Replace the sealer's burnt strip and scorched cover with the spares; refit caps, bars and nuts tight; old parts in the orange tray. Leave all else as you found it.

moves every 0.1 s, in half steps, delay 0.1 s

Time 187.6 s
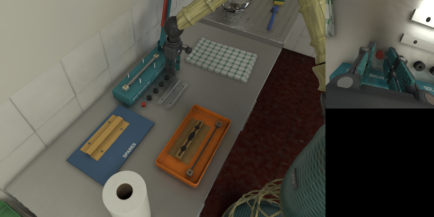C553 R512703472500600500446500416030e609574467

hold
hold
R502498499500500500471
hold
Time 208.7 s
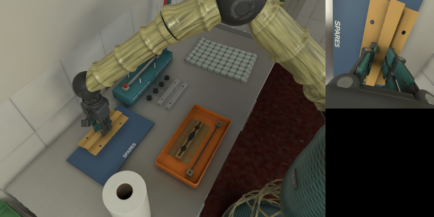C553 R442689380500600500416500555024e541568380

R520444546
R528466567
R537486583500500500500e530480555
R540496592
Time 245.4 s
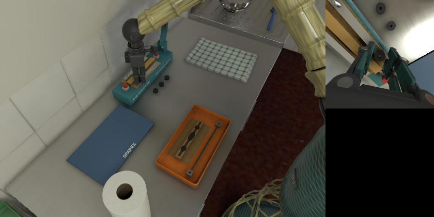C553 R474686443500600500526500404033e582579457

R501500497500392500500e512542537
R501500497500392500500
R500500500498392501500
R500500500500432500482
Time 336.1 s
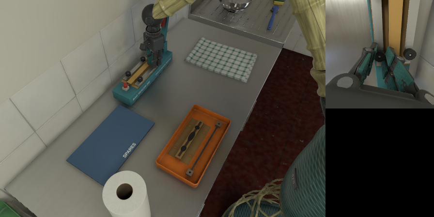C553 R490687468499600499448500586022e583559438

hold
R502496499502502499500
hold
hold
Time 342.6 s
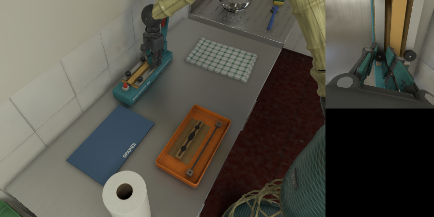C553 R490687468500600500435500576033e583560439

R502454499500498500540e522484499
R503436498500496500540e530478496
R504430495500488500540e533478497
R505430493500462500540e543484510
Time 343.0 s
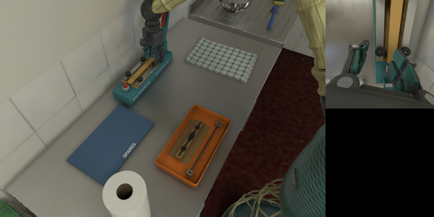C553 R490678468500600500434500575070e587557439

R508434490500436500538e552492525
R516438484500418500500e560500535
R522444478500408500500e563504540
R529454467500404500500e566508542
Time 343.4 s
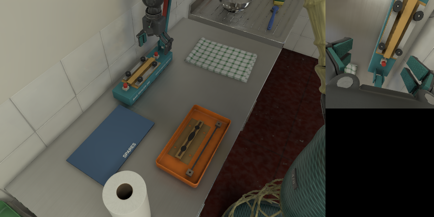C553 R493664466500600500409500541112e598554443

R539468456499404498500e565512543
R543486451499404498500e563518544
R545496450497406499500e558524545
R543500451497406499500e554528545
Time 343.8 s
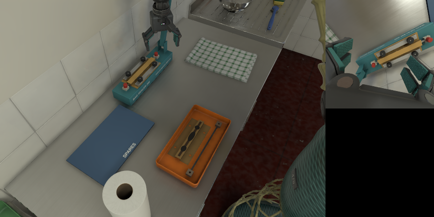C553 R501657457500600500405500470112e612557452

R543500454500412500500e548530542
R535498461500434500500
R525500471499460498500
R512500484499482498500
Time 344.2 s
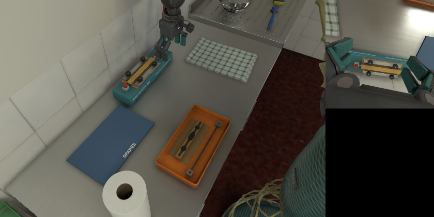C553 R510657448499600500440500420112e623562461

hold
hold
hold
R502498499500500500500
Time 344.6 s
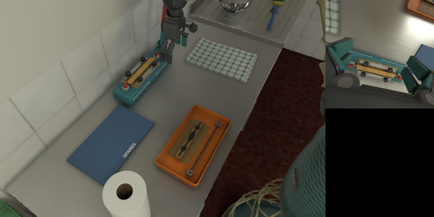C553 R511657446500600500447500415112e624563461

R501498497
hold
hold
hold
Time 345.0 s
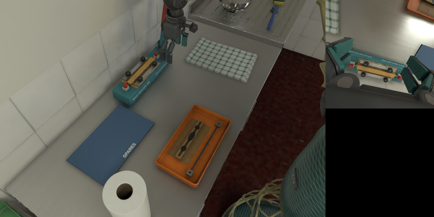C553 R511657446500600500447500415112e624563461

hold
hold
hold
hold
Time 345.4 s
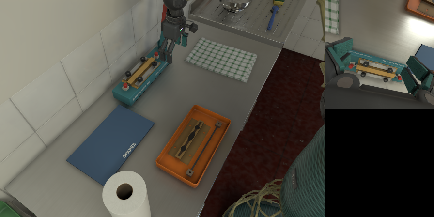C553 R511657446500600500447500415112e624563461

hold
hold
hold
hold
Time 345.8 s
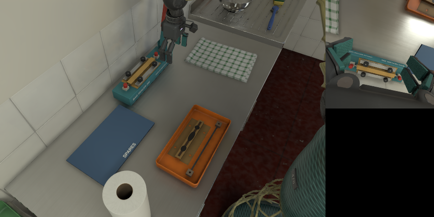C553 R511657446500600500447500415112e624563461

done
